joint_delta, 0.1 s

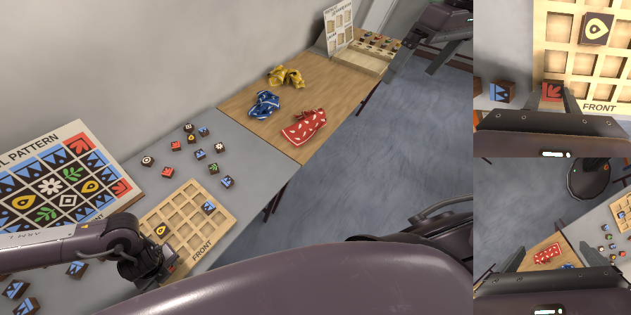R joints -3 143 -5 89 -80 53 94, 394 -499 1283, 0 0 -100, 0 100 0, 110. L joints 71 47 -119 125 -60 -35 12, 249 167 833, 1 1 -100, 50 -87 0, 41. Torso joints 813. Base. Camera 124 -21 1514, 56 -17 -81, -28 -96 0

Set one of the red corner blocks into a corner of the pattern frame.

R499500500500500500500500 L501500501498499504498512 B500500500
